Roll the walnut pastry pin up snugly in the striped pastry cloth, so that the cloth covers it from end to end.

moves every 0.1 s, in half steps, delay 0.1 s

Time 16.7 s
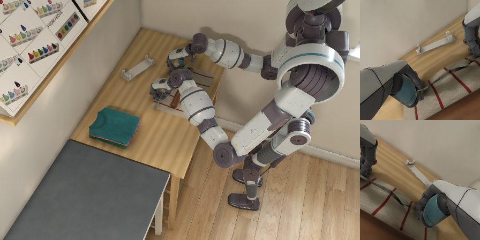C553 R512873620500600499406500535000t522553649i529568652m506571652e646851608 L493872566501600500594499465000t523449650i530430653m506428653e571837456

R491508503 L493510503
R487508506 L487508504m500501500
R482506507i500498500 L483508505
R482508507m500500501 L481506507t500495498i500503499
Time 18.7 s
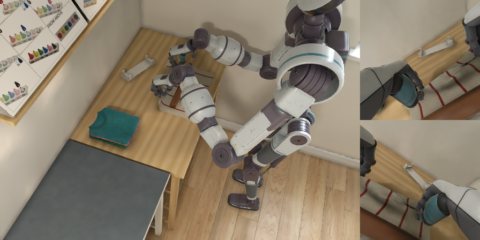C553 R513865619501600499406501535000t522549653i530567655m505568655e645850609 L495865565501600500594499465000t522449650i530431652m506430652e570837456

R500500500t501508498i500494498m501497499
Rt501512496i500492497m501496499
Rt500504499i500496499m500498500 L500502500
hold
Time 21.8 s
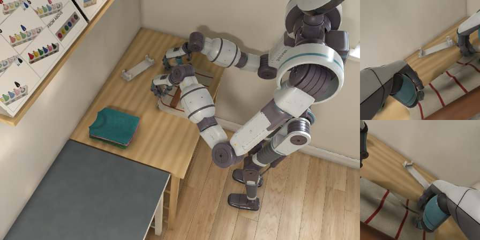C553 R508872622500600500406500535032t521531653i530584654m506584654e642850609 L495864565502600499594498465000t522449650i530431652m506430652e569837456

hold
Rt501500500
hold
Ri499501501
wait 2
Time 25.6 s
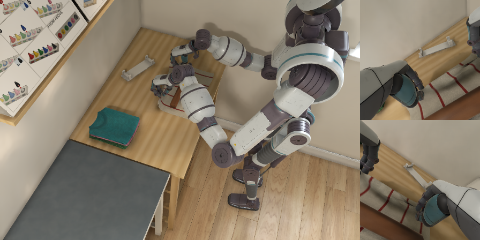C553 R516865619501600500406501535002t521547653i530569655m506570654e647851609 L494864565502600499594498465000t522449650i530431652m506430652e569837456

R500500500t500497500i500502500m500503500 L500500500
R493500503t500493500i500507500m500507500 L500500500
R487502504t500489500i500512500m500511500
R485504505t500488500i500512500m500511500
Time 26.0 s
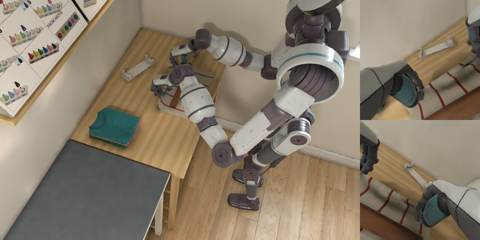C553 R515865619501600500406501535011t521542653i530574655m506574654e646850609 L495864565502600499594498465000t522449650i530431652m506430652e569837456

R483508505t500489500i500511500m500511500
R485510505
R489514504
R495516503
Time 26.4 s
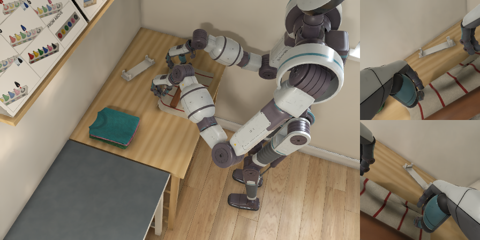C553 R512867620501600500406501535032t521532653i530584655m506585655e644850609 L494864565502600499594498465000t522449650i530431652m506430652e569837456

R500514502
R500512500
R500510500500500502500
hold
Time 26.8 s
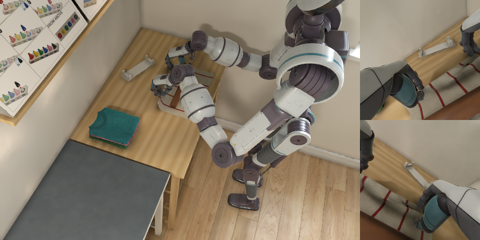C553 R511869620501600500406501535033t521532653i530584655m506585655e644850609 L495864565502600499594498465000t522449650i530431652m506430652e569837456

hold
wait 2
R500502500
R500512500
R500520500
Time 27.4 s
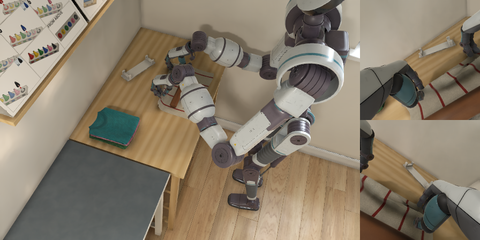C553 R511870620500600500406500535033t521532653i530584655m506585655e645850609 L495864565502600499594498465000t522449650i530431652m506430652e569837456

R500518500
R500508500
R500508498
hold
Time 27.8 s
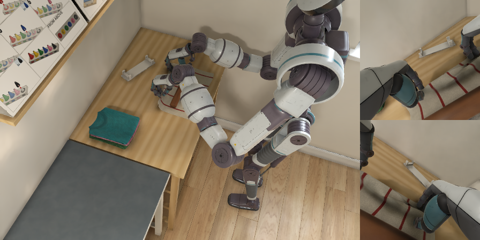C553 R511872620500600500406500535033t521531653i530584655m506585654e646851608 L495864565502600499594498465000t522449650i530431652m506430652e569837456

Ri500501500
hold
Rt501500500
hold
Rt501502500i500499500m500498500
R502506498500500498500t501504500i500498500
R504504499501500496500t502512498i500493499m500496499
R504504499t502520495i500487497m500494498
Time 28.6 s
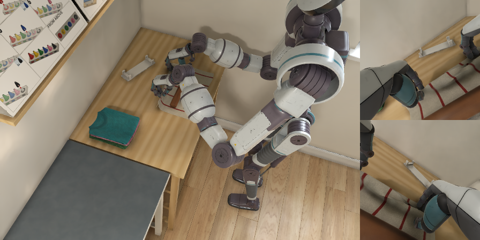C553 R511872620500600500406500535031t521533653i530584654m506584654e645851608 L495864565502600499594498465000t522449650i530431652m506430652e569837456

R504504499t502521494i500485496m500492498
R504502499t501515495m500493498
R504500499t499488504i500507503m500502502
R504502499t498484505i500509503m500501502
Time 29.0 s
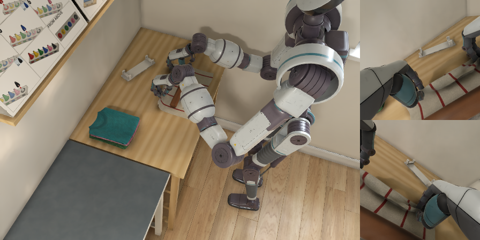C553 R513872620501600500406501535001t523552648i530571651m506575652e646851608 L495864565502600499594498465000t522449650i530431652m506430652e569837456

R504504499m500499502
R504508499
R504508499m500496501
R507508497m500496500
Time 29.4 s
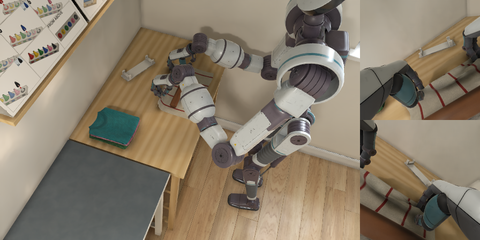C553 R513872620501600500406501535018t521538653i530578654m506575654e647851608 L495864565502600499594498465000t522449650i530431652m506430652e569837456

Rm500495500
R504508499m500495500
Ri500501500m500495500
Rm500495500
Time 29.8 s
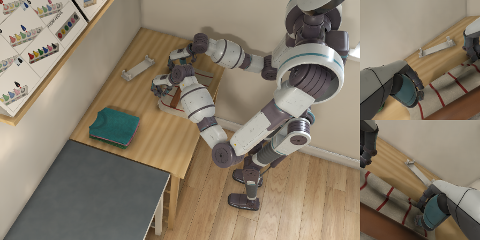C553 R514872619501600500406501535017t521537653i530580654m506569654e647851608 L495864565502600499594498465000t522449650i530431652m506430652e569837456

R502506498i500501500m500495500
Ri500502501m500495500
Rm500495500
Rt501505499i500499500m500499499
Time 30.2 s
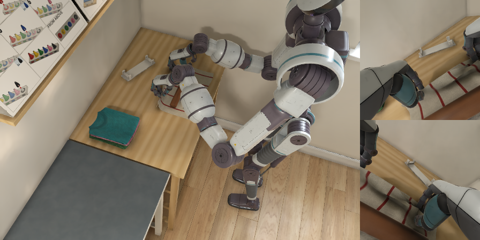C553 R514872619501600500406501535014t521537653i530580654m506564655e647851608 L495864565502600499594498465000t522449650i530431652m506430652e569837456

Rt502515496i500493498m500496498
Rt502524493i500487496m501494496
Rt502521493i500487496
Rm501495498
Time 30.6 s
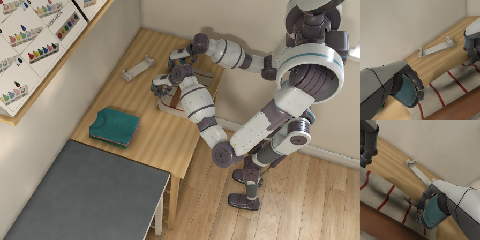C553 R514872619501600500406501535000t523551650i530571652m506561653e647851608 L495864565502600499594498465000t522449650i530431652m506430652e569837456

R500502500t500511496
Rm500494498
Rt500512496i499493498m500494497
Rm500493497
Rt500512496
Rt500513495i500492497
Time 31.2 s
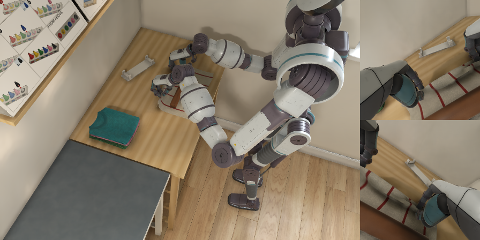C553 R514872619501600500406501535000t524552650i530571652m507560654e647851608 L495864565502600499594498465000t522449650i530431652m506430652e569837456

Rm501493497
hold
hold
R500500500
hold
R500500500
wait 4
L496510501
L489520504
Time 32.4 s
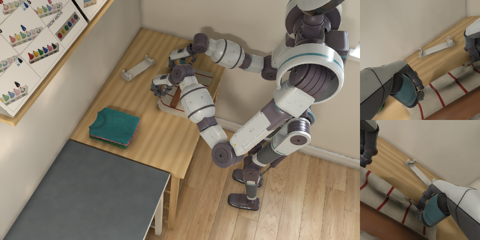C553 R514872619502600500406501535000t524552650i530571652m507560654e647851608 L494864565502600499594498465000t522449650i530431652m506430652e569837456

R500500500 L482528507
R500498500 L478526508
R493498503 L479520506
R489498504 L481512507
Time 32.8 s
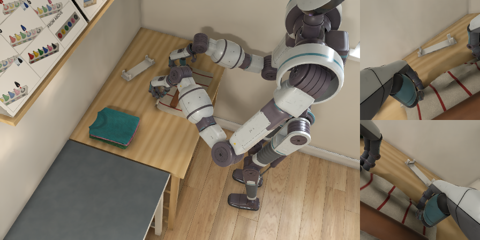C553 R514872619502600500406501535000t524552650i530571652m507560654e647851608 L491869566502600499594498465000t522449650i530431652m506430652e569837458

R483500505t500514495 L481506507
R481500507 L478502508
R478500508 L478502508
R480500509i500491497 L480500509
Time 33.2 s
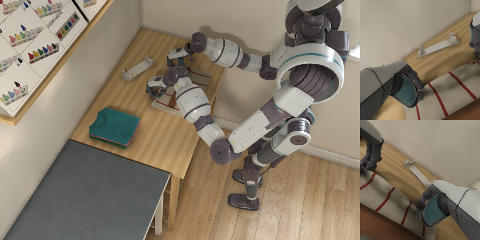C553 R511872620502600500406502535000t524552650i530571652m507560654e644850609 L487871568502600499594498465000t522449650i530431652m506430652e567836460

R485500505 L485500505
R489496504 L489496504
R500486500i499491497 L500486500
R511474496 L511474496
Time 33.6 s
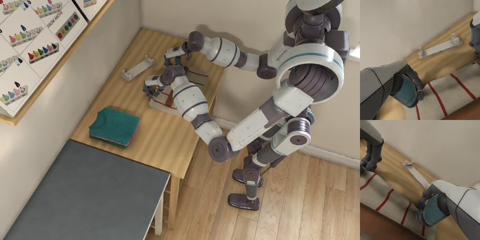C553 R507871622502600500406502535000t524552651i530570652m507560654e641850609 L483871569502600499594498465000t522449650i530431652m506430652e565835462

R524466492 L524466490
R528468491t500515494 L530468489
R519480493 L519480493
R507492497 L507492497
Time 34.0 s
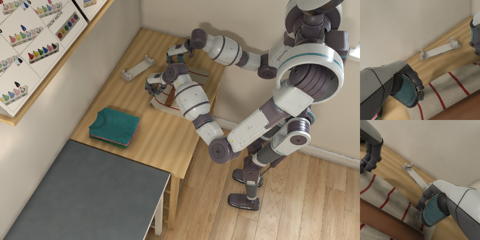C553 R511865620501600500406501535000t524552651i530570653m507560654e643850609 L488864568501600500594499465000t522449650i530431652m506430652e566835460

hold
hold
hold
hold
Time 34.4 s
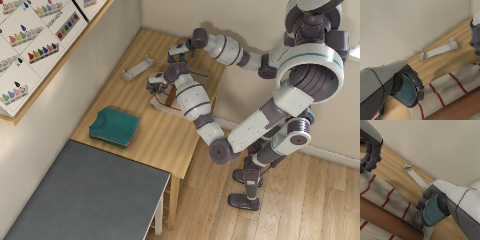C553 R512864620501600500406501535000t524552651i530570653m507560654e643850609 L488863567502600499594498465000t522449650i530431652m506430652e566835460

hold
hold
hold
R502498498 L502500500
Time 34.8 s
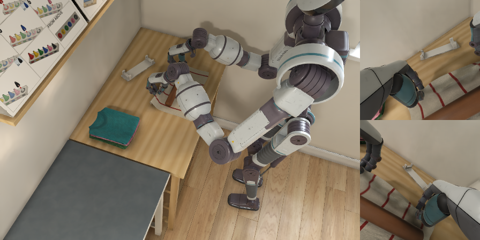C553 R512864620502600500406501535000t524552651i530570653m507560654e643850609 L488863567502600499594498465000t522449650i530431652m506430652e566835460

R513492494502500502500 L519492493502500502500e505500485
R528486491501500506500 L537486486503500507500
R539484487504500513500 L548486480504500513500
R545486486507500518500 L555490479505500517500
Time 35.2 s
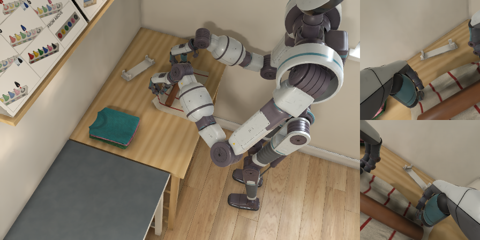C553 R517862618497600501406496535000t524552651i530570653m507560654e650851608 L494861565497600501594503465000t522449650i530431652m506430652e570837455

R546490484509500520500 L557494480507500519500
R546494484506500521500 L555498479509500520500
R546500484506500521500 L555502479509500520500
R546504484509500520500 L555504477506500521500e558510450
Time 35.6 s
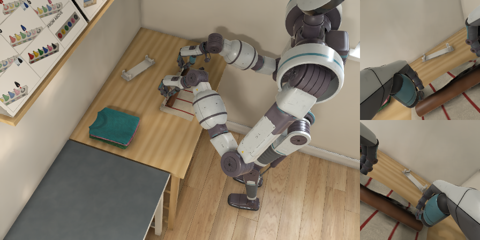C553 R526860615482598507408480534000t524552651i530570653m507560654e668852604 L506860561482598507592519466000t522449650i530431652m506430652e583841444

R544508484509500520500 L557506480506500521500e560508450
R541514485507500519500 L555510479506500521500e563508455
R537526488506502521500 L550522483507500519500e569508458
R530534491508502522500 L541534485507500519500e568506463
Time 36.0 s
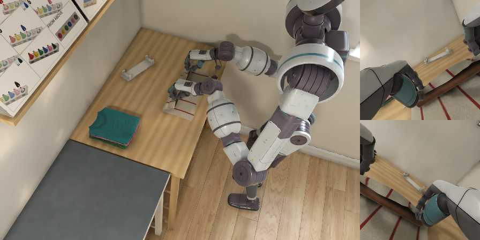C553 R534863612467594512412465533000t524552651i530570653m507560654e686850597 L517862557467594512588535467000t522449650i530431652m506430652e596842434

R519534493508500522500e565484479 L528538489508500522500e562506471
R511534496507500518500t500514494e549484501 L518538493507500519500e553506479
R506532499504500509500t499507497i500496498m499500498e530490503 L509528497504500511500t500501500i499499500m500497500
R500528500502500502500t498492501i500505501m499514501 L500512500501500504500t499511502i500492502m500491502
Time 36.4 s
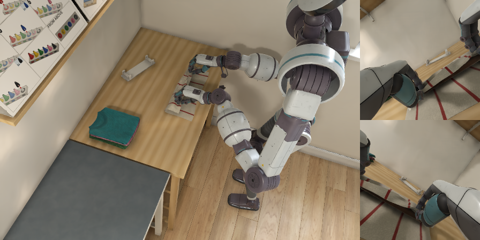C553 R537866610455587517418452530000t524552651i530571652m506560654e697847594 L521868555456588517582547469000t522449650i530431652m506430652e607843429

R498524502t497482502i500512502m499520501 L498504500t499517503i500487502m500487502
R498522502t497479503i500512503m500518501 L500502500t499516503i500488502m500488502
R500520502t499486502i500509501m500518500 Lm500491501
R500516500i500502500m501514500 L502496500m500497500
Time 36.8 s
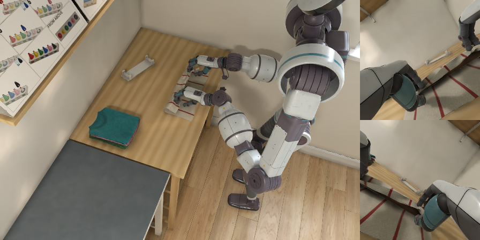C553 R538867610454587517418451530030t521534653i530588655m506580653e699846593 L522869555456588517582547469028t521466653i530418654m506416654e608843429

R500504500i500498500m501511501 L502486500i500499500
R500488502i500494499 L500472500m500501500
R495470503i500493499 L487458504m500501500
R489458504t500501500m499496500 L474454510m500501500e465498512
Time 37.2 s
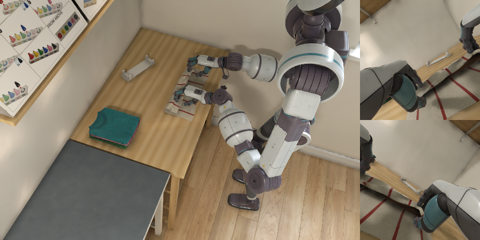C553 R538864610455588517418452530035t521532653i530585655m507590654e698847594 L521863555455588517582548469030t521467654i530417654m506416654e606843429

R479460506m499494500 L463462516e458498519
R472470511m499494500 L456476516e462498522
R478484508m500496500 L470488511e477498514
R493496503 Le491500504
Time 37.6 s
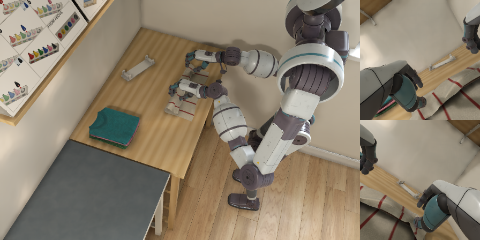C553 R533857612455588517418452531030t521533653i530583654m506584654e692848599 L513857558456588516582547469030t521467654i530417654m506416654e599842433

hold
hold
hold
hold
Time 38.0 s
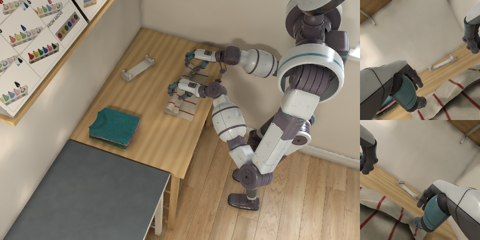C553 R534857612455588517418452530030t521533653i530583654m506583654e692848599 L514857558455588517582548469030t521467654i530417654m506416654e599843433

R498502502 L498502502
R498502502 L498502500
hold
hold
hold
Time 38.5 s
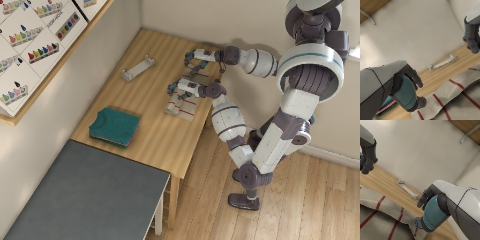C553 R533858612455588517418452531030t521533653i530583654m506583654e692848599 L513857558456588516582547469030t521467654i530417654m506416654e598843433

Lt506498500i500494501m500499500
Lt535482496i502472501m500484505
Lt559459481i505435489m499451504
Lt559438462i506424475m500416487
Lt528428447i506440469m501420475
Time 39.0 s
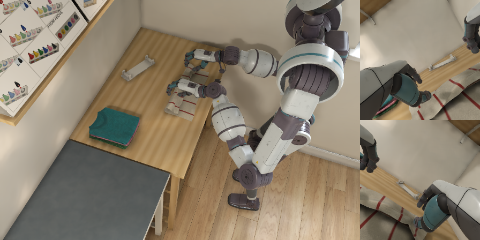C553 R533858612455588517418452531030t521533653i530583654m506583654e692848599 L513858558456588516582547469044t567443646i533372653m505385661e598843433

Lt497440452i504467475m501443469
Lt483463470
Lt490488491i501492492m500490490
Lt491496500m500496495
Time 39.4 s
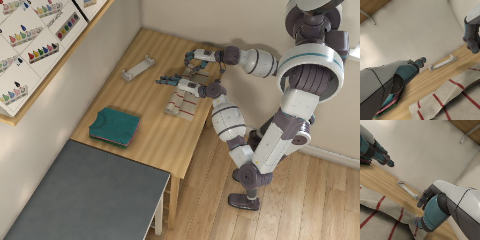C553 R533858612455588517418452531030t521533653i530583654m506583654e692848599 L513857558456588517582547469034t578374591i538325623m506313629e598843433

Rt505502500i500506501m500501501 Lt495499501i500498497
Rt534516497i502529501m500517505
Rt558540482i504560491m499549504 Lt499499499
Rt559562462i506578473m500585486
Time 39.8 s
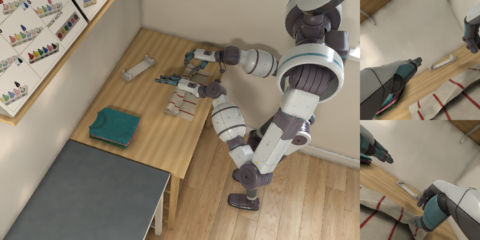C553 R533858612455588517418452531036t541540653i531600656m506592658e692848599 L513858558456588516582547469035t572372592i538323620m506311626e599843433

Rt529573447i506561469m501579475
Rt498560452i504535474m501557469
Rt484537470i502513487m501525480
Rt487515489i501507492m500512488
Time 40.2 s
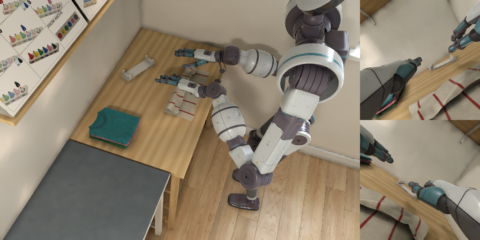C553 R533858612455588517418452531042t588612603i537670627m506678637e692848599 L513858558456588516582547469035t573372592i538323619m506311626e599843433

Rt492505498m500504495
R490508500496500501500 L493508507504500499500
R473522501491500503500t497500502 L479522516509500497500
R455538502487500504500t499500500 L462538528513500496500
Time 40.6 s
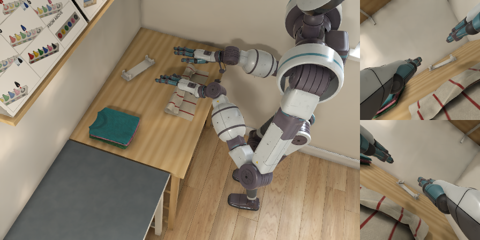C553 R533858612455588516418452531035t573628592i538677619m506689626e691848599 L513858558456588517582548469035t573372592i538323619m506311626e599843433

R438550503487500506500 L450550540513500494500e486508534
R426558503487500506500t500501499 L443560545515500495500e482508542
R424566503485500505500 L441566546515500495500e486510546
R437570501485500505500 L450570538515500495500e494510542
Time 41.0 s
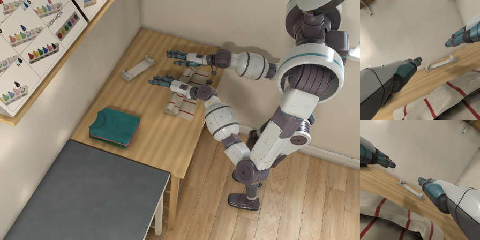C553 R520868613452587508419453536035t572628592i538677619m506689626e681851598 L503868567459588526584547474035t573372592i538323619m506311626e596844441

R457570500487500506500e470502519 L467568525515500495500e505510531
R479560502491500506500t501500500e488496530 L484560511511500498500e513510519
R495548503e499498514 L495548505506500499500
R504528499e505500497 L504530499
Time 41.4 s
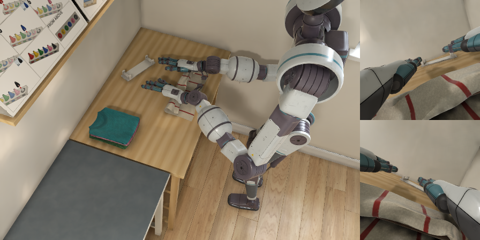C553 R510882613449586500421454540035t574628592i538677619m506689626e674852600 L495882573462586534586546478035t573372592i538323619m506311626e596846448

R511510494e512500492 L513512494
R524510490500500500500t498501500e524500488 L524510490
R535508488t497501500e536498482 L533508486
R545508486t497501500e547496474 L544508482
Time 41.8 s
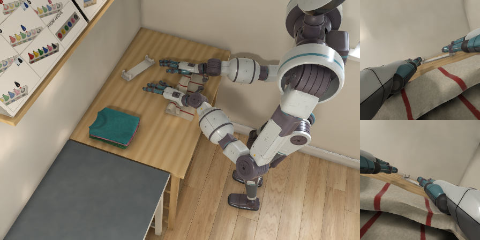C553 R514885611449586498421454541036t575627592i538677619m506689626e678851600 L499885572463586534587545479035t573372591i538323619m506311626e600847446

R554508483t499500500e557494468 L555508479t499500500
R561508478t498501500 L559508476
R561508477 L561508477t499500501
R561508478 L561510477t499500501
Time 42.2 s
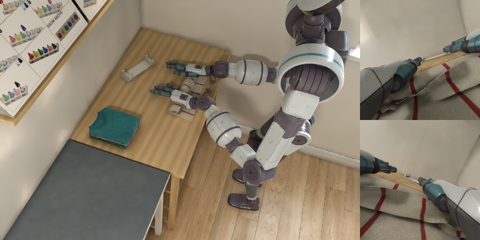C553 R525886607449586498421454541035t573628592i538677619m506689626e690849594 L511885567463586535587545479035t572372591i538323619m506311626e610848440

R562510481 L561512477e556498472
R563512479t499500500 L562514475e552496469
R563512479 L562514475e554494471
R563510479t499500500 L561512477
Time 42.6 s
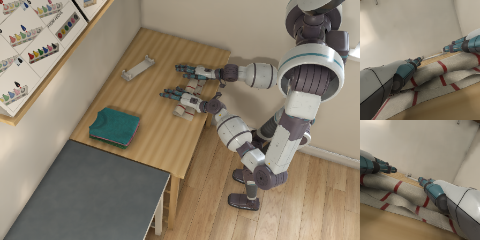C553 R537886603449586499421454540035t573628591i538677619m506689626e700847589 L522886563463586535586546479035t572372592i538323619m506311626e618847435

R563508479t499499501 L561512477
R563508477 L561512477t500500501
R563508477t498500502 L561512477t500501502e552490473
R563508479 L561512477e548488472
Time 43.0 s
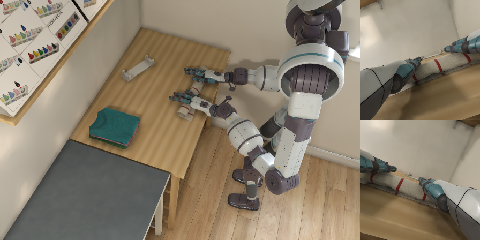C553 R552887597448585498421453540034t571629591i538677619m506689626e716840580 L537887558462585536586547479034t573371590i538323619m506311626e633845428

R561506478t500499502 L561508477e549486474
R563504479t500499502 L563506477t499501502e551482475
R563504477 L563506475t498501502e550482472
R561502478 L561504477e547482474
